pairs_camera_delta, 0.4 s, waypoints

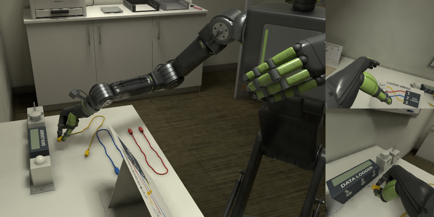R -360 98 1275, -37 93 4, -73 -32 61, 3, tips 16 31 124, 17 54 126, 6 44 63, -10 41 57, -22 41 52. L 182 -58 630, -67 39 63, 62 -18 76, 96, tips 15 12 123, 21 -106 124, 4 -106 125, -13 -107 122, -28 -104 102. Base. Camera 719, 2 -89 -45

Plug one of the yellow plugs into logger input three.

R: position x=+11 y=-24 z=+10 rotation rx=-0.7 ry=+15.1 rz=+7.1 grip=-3 thumb thumb_x=+2 thumb_y=+21 thumb_z=-7 index index_x=+3 index_y=-20 index_z=-9 middle middle_x=+0 middle_y=+1 middle_z=+0 ring ring_x=-1 ring_y=+2 ring_z=-1 little little_x=+0 little_y=+0 little_z=+0 | L: position x=+0 y=+0 z=+0 | base forward=+0 left=+0 turn_left=+0.0
